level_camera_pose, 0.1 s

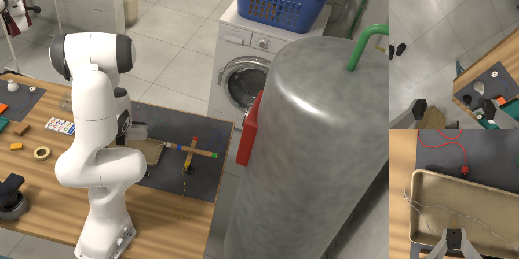R -212 1174 1048, 0 100 5, 100 0 2, 0. L -735 991 1563, 4 100 5, 55 2 -83, 80. Camera 1218, 5 72 70, 100 -7 0
R447794512500600505600500502000 L316748641504600505555502417080

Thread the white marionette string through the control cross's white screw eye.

R447794512500600505600500502025
